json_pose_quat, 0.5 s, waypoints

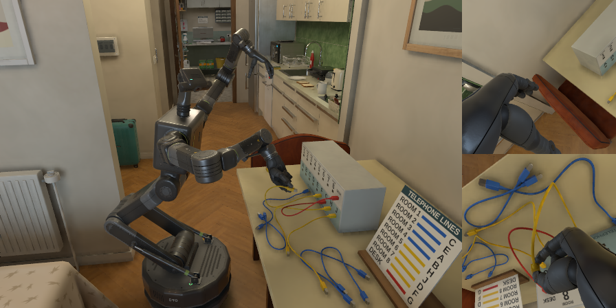R 557 -318 950, 65 -71 -28, 3 39 -92, 0, tips 10 39 123, 17 58 125, 7 45 63, -10 43 56, -22 42 51. L 399 299 1266, 0 0 -100, -100 0 0, 96, tips 15 12 123, 21 -106 124, 4 -106 125, -13 -107 122, -28 -104 102. Base. Camera 503 -1387 1557, -14 90 -40, 99 15 -2
{"right": {"position": [0.557, -0.318, 0.950], "rotation": [0.295, -0.181, 0.778, -0.524], "gripper": 0.000, "thumb": [0.010, 0.039, 0.123], "index": [0.017, 0.058, 0.125], "middle": [0.007, 0.045, 0.063], "ring": [-0.010, 0.043, 0.056], "little": [-0.022, 0.042, 0.051]}, "left": {"position": [0.399, 0.299, 1.266], "rotation": [0.001, 0.707, -0.707, 0.000], "gripper": 0.096, "thumb": [0.015, 0.012, 0.123], "index": [0.021, -0.106, 0.124], "middle": [0.004, -0.106, 0.125], "ring": [-0.013, -0.107, 0.122], "little": [-0.028, -0.104, 0.102]}, "base": [0.000, 0.000, 0.000]}

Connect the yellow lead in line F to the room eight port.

{"right": {"position": [0.644, -0.295, 0.940], "rotation": [0.352, -0.373, 0.623, -0.590], "thumb": [0.018, 0.066, 0.110], "index": [0.021, 0.030, 0.111], "ring": [-0.011, 0.042, 0.056], "little": [-0.021, 0.041, 0.052]}, "left": {"position": [0.399, 0.298, 1.266], "rotation": [0.001, 0.707, -0.707, -0.001]}}
